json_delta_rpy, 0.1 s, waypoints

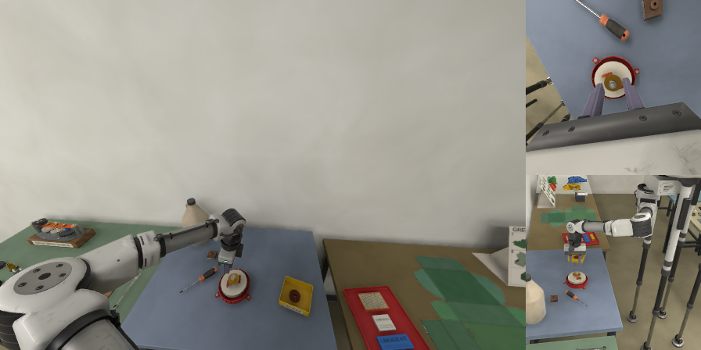R 668 123 133, 2 15 -99, 99 -13 0, 34. Base. Camera 261 -1 747, 87 -1 -49, -1 -100 0

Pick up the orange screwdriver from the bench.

{"arm": {"position": {"x": 18.1, "y": 19.5, "z": -5.9}, "rotation": {"roll": 4.7, "pitch": -0.4, "yaw": 8.8}}, "base": {"forward": 0.3, "left": -0.4, "turn_left": 0.0}}
